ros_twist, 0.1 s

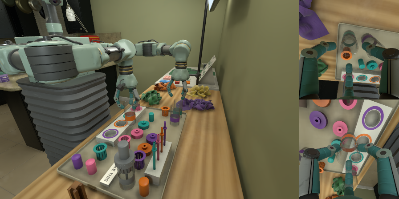R 428 -26 155, 1 0 -100, -96 26 0, 45, tips 0 -31 146, 26 15 146, -26 15 146. L 621 198 149, 0 0 -100, 63 -77 0, 66, tips 0 41 147, 36 -20 147, -35 -20 147. Base. Camera 739 -537 431, -35 85 -39, 93 37 -2

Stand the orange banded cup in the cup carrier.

right_twist: {linear: {x: -0.125, y: 0.010, z: -0.016}, angular: {x: -0.01, y: 0.04, z: 0.38}}
right_gripper: {position: 0.030}
right_thumb: {thumb_x: 0.000, thumb_y: 0.000, thumb_z: 0.000}
right_index: {index_x: 0.000, index_y: 0.000, index_z: 0.000}
right_middle: {middle_x: 0.000, middle_y: 0.000, middle_z: 0.000}
left_twist: {linear: {x: 0.000, y: 0.000, z: 0.000}, angular: {x: 0.00, y: 0.00, z: 0.00}}
left_gripper: {position: 0.066}
left_thumb: {thumb_x: 0.000, thumb_y: 0.000, thumb_z: 0.000}
left_index: {index_x: 0.000, index_y: 0.000, index_z: 0.000}
left_middle: {middle_x: 0.000, middle_y: 0.000, middle_z: 0.000}
cmd_vel: {linear: {x: 0.000, y: 0.000}, angular: {z: 0.00}}
